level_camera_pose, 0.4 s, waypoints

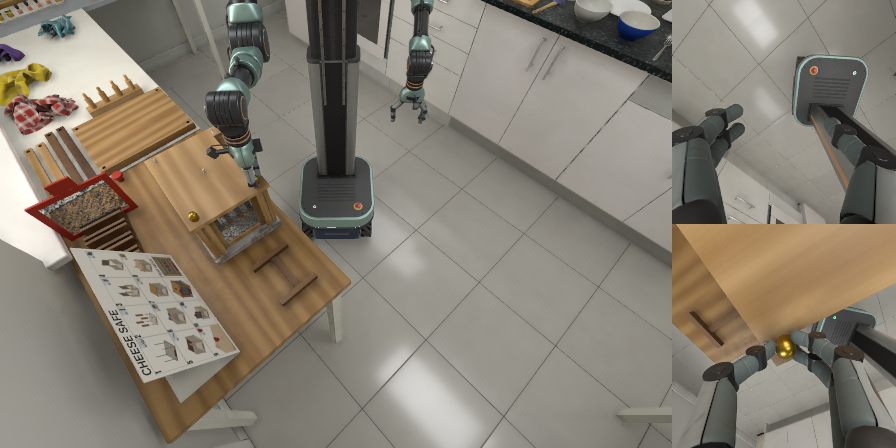R -235 694 556, 0 100 0, -23 0 97, 15, tips 0 -16 146, 12 15 147, -12 16 147. L 264 905 1019, 0 100 0, -100 0 0, 90, tips 0 54 145, 12 -53 147, -12 -53 147. Base. Camera 1734, -2 86 51, 100 2 0
R441674389500600500477500597015t500500500i500500500m500500500 L566726505500600500400500500090t500500500i500500500m500500500 B500500500

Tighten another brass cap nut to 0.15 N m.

R442673389500600499444500583021t500496500i500503500m500503500 Lt500500501
